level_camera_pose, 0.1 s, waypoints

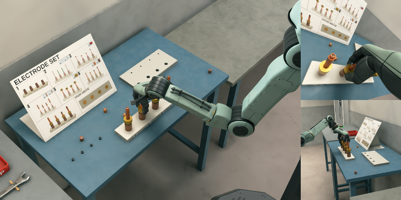R -33 1312 1161, 0 100 -1, -37 0 93, 27, tips 18 31 148, 31 78 150, 7 77 150, -13 51 67. Base. Camera 1402, 0 74 68, 100 0 0
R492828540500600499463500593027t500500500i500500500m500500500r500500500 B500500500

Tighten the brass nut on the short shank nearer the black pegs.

R491828540500600500495500600028t501500500m500501500
